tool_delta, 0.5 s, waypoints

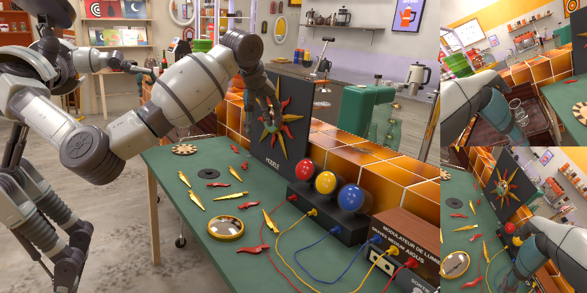R 127 301 913, 9 99 -13, 59 5 81, 119, tips 21 -14 152, 30 130 154, 6 130 155. L -393 415 1896, 35 94 -2, -80 29 -53, 83, tips 21 14 152, 22 -126 154, 8 -54 98. Base. Camera 707, 1 38 93, 100 -2 0

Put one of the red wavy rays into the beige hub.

R500500500t500500500i500500500 L514459507498495508482t500486502i499514501m500500496 B500500500
